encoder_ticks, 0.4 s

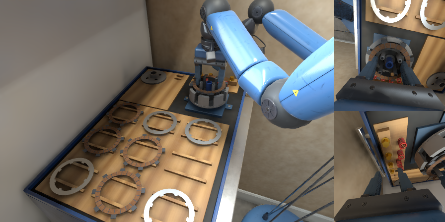R joints 2 -1 118 9 -87 -15, 518 -200 87, 48 13 -87, -25 97 0, 46. L joints -34 23 91 0 -114 -41, 480 -55 91, 0 0 -100, 97 25 0, 64. Torso joints 832. Base. Camera 208 501 476, 49 -59 -64, -80 -60 -6
2074,2033,3386,2145,1054,1878,46,1659,2314,3081,2045,750,1578,64,832,0,0,2048

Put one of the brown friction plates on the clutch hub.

2074,2033,3386,2145,1054,1878,46,1659,2308,3068,2045,768,1578,67,832,0,0,2048
